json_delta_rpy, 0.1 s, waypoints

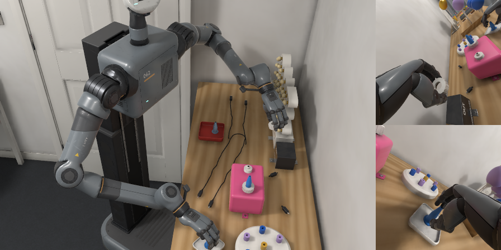R 506 -235 50, 36 -1 -93, 93 -3 36, 38, tips 17 20 124, 26 74 125, 6 75 124, -15 75 121. L 501 280 224, 31 -2 -95, -75 61 -25, 36, tips 17 -21 124, 26 -75 125, 6 -73 124, -14 -68 121. Base. Camera 890 -936 1284, -42 63 -66, 83 56 0

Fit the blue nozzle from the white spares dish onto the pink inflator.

{"right": {"position": {"x": 0.1, "y": -0.1, "z": -15.7}, "rotation": {"roll": 0.0, "pitch": -0.4, "yaw": 0.4}, "grip": 0.40, "thumb": {"thumb_x": 0.0, "thumb_y": -1.1, "thumb_z": 0.0}, "index": {"index_x": 0.0, "index_y": -0.2, "index_z": -0.1}, "middle": {"middle_x": 0.0, "middle_y": -1.1, "middle_z": 0.0}, "ring": {"ring_x": -0.4, "ring_y": -0.2, "ring_z": 0.0}}, "left": {"position": {"x": 0.3, "y": -0.1, "z": 0.2}, "grip": 0.22, "thumb": {"thumb_x": 3.2, "thumb_y": -21.1, "thumb_z": -5.0}, "index": {"index_x": -1.0, "index_y": 15.2, "index_z": -3.1}, "middle": {"middle_x": 0.0, "middle_y": 4.9, "middle_z": -1.0}, "ring": {"ring_x": -0.4, "ring_y": 0.1, "ring_z": 0.0}}}
